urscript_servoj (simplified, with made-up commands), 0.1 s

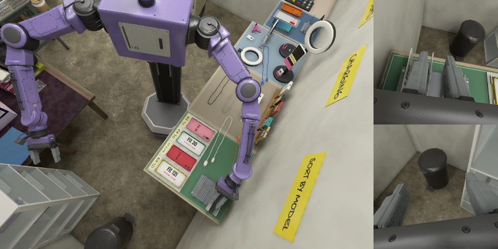R joints 84 64 61 77 25 -3 71, 664 -419 112, 80 22 -56, 26 -97 0, 85. L joints 79 48 64 48 6 -30 104, 724 418 119, 74 -36 -57, -41 -91 4, 25. Torso joints 831. Base. Camera 660 230 978, -33 -1 -95, -16 99 5
right: servoj([1.4600, 1.1086, 1.0623, 1.3411, 0.4331, -0.0484, 1.2387])
right: rq_move(24)
left: servoj([1.3861, 0.8431, 1.1211, 0.8352, 0.1053, -0.5173, 1.8228])
left: rq_move(186)
set_torso([0.831])
set_base([0.000, 0.000, 0.0000])

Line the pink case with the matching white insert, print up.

left: servoj([1.3574, 0.8275, 1.1406, 0.8023, 0.1201, -0.5282, 1.8054])
set_base([0.000, 0.000, 0.0002])
